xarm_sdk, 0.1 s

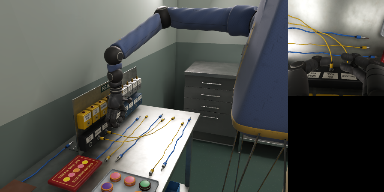R 726 -44 120, 1 0 -100, 0 100 0, 25, tips 0 -24 158, 15 23 160, -15 23 160. Base. Camera 150 938 689, 37 -86 -35, -92 -39 -2
arm.set_servo_cartesian([726.0, -44.0, 119.7, 180.0, 0.6, 179.9])
arm.set_gripper_position(137)
arm.move_thumb(0.0, -24.4, 158.4)
arm.move_index(15.2, 22.6, 159.7)
arm.move_middle(-15.2, 22.7, 159.9)
base.move(0.0, 0.0, 0.0)

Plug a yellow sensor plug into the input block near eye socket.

arm.set_servo_cartesian([749.4, -57.9, 96.3, 180.2, -0.1, 179.9])
arm.set_gripper_position(135)
arm.move_thumb(0.0, -23.8, 158.0)
arm.move_index(15.2, 22.7, 160.0)
arm.move_middle(-15.2, 22.7, 160.2)
base.move(0.0, 0.1, 0.0)
